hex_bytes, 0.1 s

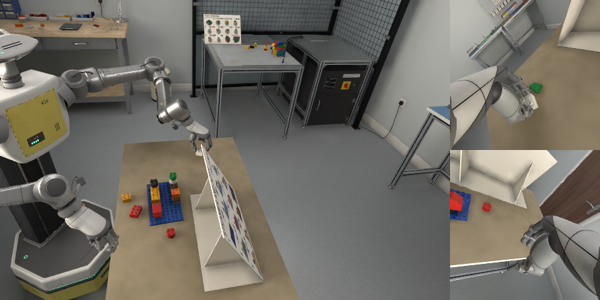R -324 781 538, 0 100 0, 93 0 -36, 43, tips 14 21 134, 25 80 135, 7 81 135, -11 43 71. L -62 822 1103, 0 100 -1, -100 0 9, 25, tips 15 -29 134, 27 -69 135, 8 -70 135, -11 -46 61. Base. Camera 884, 4 59 80, 100 -7 0

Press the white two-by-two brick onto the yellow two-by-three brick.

80080080080080080095D8008008008008008008008008008008008009058757BD80080179CE73800800800800800800800800800800800800800800800
